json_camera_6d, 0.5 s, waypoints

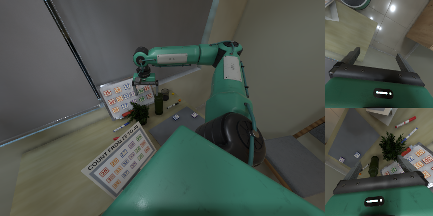R -92 -86 639, 0 70 72, -100 2 -2, 110. L -664 252 6, 0 70 71, -64 55 -54, 110. Base. Head -50 45. Camera 1488, 0 -70 -71
{"right": {"position": [-0.092, -0.086, 0.639], "rotation": [0.029, 0.718, -0.696, -1.000, 0.023, -0.019], "gripper": 0.110}, "left": {"position": [-0.664, 0.252, 0.006], "rotation": [0.768, 0.455, -0.450, -0.640, 0.547, -0.540], "gripper": 0.110}, "base": [0.000, 0.000, 0.000], "head": [-0.876, 0.790]}

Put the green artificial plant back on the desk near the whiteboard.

{"right": {"position": [-0.083, -0.087, 0.629], "rotation": [0.028, 0.714, -0.700, -1.000, 0.028, -0.012], "gripper": 0.110}, "left": {"position": [-0.665, 0.253, 0.007], "rotation": [0.768, 0.456, -0.450, -0.640, 0.546, -0.540], "gripper": 0.110}, "base": [0.000, 0.000, 0.000], "head": [-0.875, 0.790]}
